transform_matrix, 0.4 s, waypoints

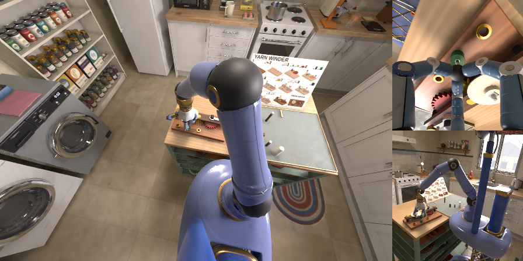R 393 282 81, 0 0 -100, 100 8 0, 16, tips 0 -16 131, 14 8 131, -13 8 132. Base. Camera 6 163 713, 49 9 -87, 18 -98 0
matrix: -0.082 0.997 -0.001 0.393 0.997 0.082 -0.002 0.282 -0.002 -0.001 -1.000 0.081; gripper: 0.016; thumb: 0.000 -0.016 0.131; index: 0.014 0.008 0.131; middle: -0.013 0.008 0.132
base: 0.000 0.000 0.000

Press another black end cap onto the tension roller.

matrix: -0.083 0.996 -0.024 0.394 0.997 0.083 -0.003 0.281 -0.001 -0.024 -1.000 0.069; gripper: 0.001; thumb: 0.000 -0.001 0.120; index: -0.007 -0.004 0.113; middle: 0.008 -0.004 0.113
